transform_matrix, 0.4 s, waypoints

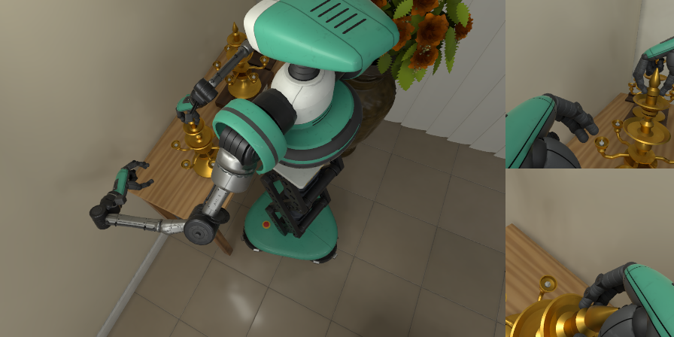R 388 164 1061, -1 1 -100, 94 34 0, 24, tips 14 27 124, 24 66 125, 7 66 124, -10 43 56, -22 42 51. L 349 422 1056, -9 -74 -67, -85 41 -34, 43, tips 15 -17 124, 24 -76 126, 7 -75 126, -10 -40 66, -21 -39 60. Base. Camera -317 461 2022, 36 -28 -89, -74 -67 -9
right matrix: -0.339 0.941 -0.006 0.388 0.941 0.339 0.005 0.164 0.007 -0.003 -1.000 1.061; gripper: 0.024; thumb: 0.014 0.027 0.124; index: 0.024 0.066 0.125; middle: 0.007 0.066 0.124; ring: -0.010 0.043 0.056; little: -0.022 0.042 0.051
left matrix: -0.524 -0.847 -0.091 0.349 -0.537 0.412 -0.736 0.422 0.661 -0.337 -0.671 1.056; gripper: 0.043; thumb: 0.015 -0.017 0.124; index: 0.024 -0.076 0.126; middle: 0.007 -0.075 0.126; ring: -0.010 -0.040 0.066; little: -0.021 -0.039 0.060
base: 0.000 0.000 0.000

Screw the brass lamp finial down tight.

right matrix: 0.227 0.974 0.001 0.389 0.974 -0.227 -0.002 0.164 -0.002 0.001 -1.000 1.061; gripper: 0.010; thumb: 0.017 0.043 0.119; index: 0.023 0.062 0.123; middle: 0.006 0.060 0.122; ring: -0.010 0.044 0.055; little: -0.021 0.041 0.051
left matrix: -0.524 -0.847 -0.091 0.349 -0.536 0.411 -0.737 0.423 0.662 -0.337 -0.670 1.055; gripper: 0.044
